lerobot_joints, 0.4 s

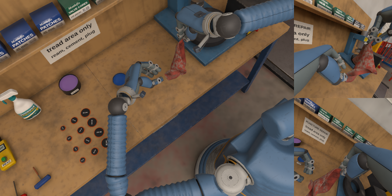R joints 150 11 77 89 99 83 -102, 600 57 1259, 24 -2 -97, 97 -7 24, 0, tips 22 66 197, 37 80 200, 7 80 198, -22 81 194. L joints 87 70 116 109 -59 -51 32, 604 214 1084, -15 -76 -63, -94 32 -15, 22, tips 26 -51 198, 37 -99 199, 7 -98 199, -22 -99 194. Torso joints 61. Camera 55 566 2170, 40 -19 -90, -60 -80 -9
{"right_j1.pos": 150.3, "right_j2.pos": 11.3, "right_j3.pos": 77.3, "right_j4.pos": 88.9, "right_j5.pos": 98.6, "right_j6.pos": 82.8, "right_j7.pos": -101.5, "right_grip.pos": 0, "right_thumb_x.pos": 21.7, "right_thumb_y.pos": 65.7, "right_thumb_z.pos": 197.2, "right_index_x.pos": 37.2, "right_index_y.pos": 80.2, "right_index_z.pos": 199.7, "right_middle_x.pos": 7.0, "right_middle_y.pos": 79.8, "right_middle_z.pos": 198.2, "right_ring_x.pos": -22.1, "right_ring_y.pos": 80.9, "right_ring_z.pos": 194.0, "left_j1.pos": 87.2, "left_j2.pos": 70.1, "left_j3.pos": 116.3, "left_j4.pos": 109.2, "left_j5.pos": -58.7, "left_j6.pos": -51.2, "left_j7.pos": 31.5, "left_grip.pos": 14, "left_thumb_x.pos": 26.0, "left_thumb_y.pos": -50.7, "left_thumb_z.pos": 198.0, "left_index_x.pos": 37.2, "left_index_y.pos": -99.3, "left_index_z.pos": 199.4, "left_middle_x.pos": 7.1, "left_middle_y.pos": -98.3, "left_middle_z.pos": 199.2, "left_ring_x.pos": -21.9, "left_ring_y.pos": -98.9, "left_ring_z.pos": 194.0, "t1.pos": 61.3}

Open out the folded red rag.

{"right_j1.pos": 150.4, "right_j2.pos": 11.2, "right_j3.pos": 77.2, "right_j4.pos": 88.8, "right_j5.pos": 98.5, "right_j6.pos": 82.8, "right_j7.pos": -101.5, "right_grip.pos": 0, "right_thumb_x.pos": 29.1, "right_thumb_y.pos": 89.2, "right_thumb_z.pos": 188.9, "right_index_x.pos": 36.3, "right_index_y.pos": 65.6, "right_index_z.pos": 194.0, "right_middle_x.pos": 7.8, "right_middle_y.pos": 75.1, "right_middle_z.pos": 196.6, "right_ring_x.pos": -22.1, "right_ring_y.pos": 80.8, "right_ring_z.pos": 194.0, "left_j1.pos": 85.3, "left_j2.pos": 72.3, "left_j3.pos": 116.0, "left_j4.pos": 108.7, "left_j5.pos": -55.4, "left_j6.pos": -50.0, "left_j7.pos": 30.7, "left_grip.pos": 29, "left_thumb_x.pos": 26.1, "left_thumb_y.pos": -39.3, "left_thumb_z.pos": 198.1, "left_index_x.pos": 37.2, "left_index_y.pos": -109.8, "left_index_z.pos": 199.5, "left_middle_x.pos": 7.1, "left_middle_y.pos": -110.5, "left_middle_z.pos": 199.3, "left_ring_x.pos": -21.9, "left_ring_y.pos": -111.1, "left_ring_z.pos": 194.0, "t1.pos": 61.3}
